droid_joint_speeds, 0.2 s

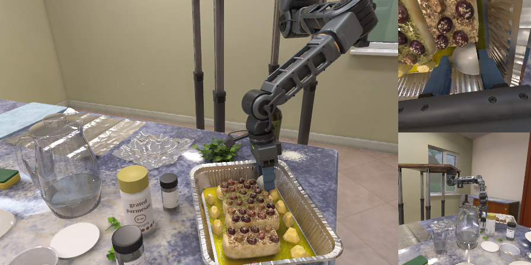R joints 6 100 125 84 84 62 11, 802 -355 39, 12 10 -99, -98 16 -11, 45. Torso joints 435. Camera 1432 -697 528, -88 22 -43, 25 97 -4

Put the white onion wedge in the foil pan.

[0.00, 0.00, 0.00, 0.00, 0.00, 0.00, 0.00, 0.52, 0.000]
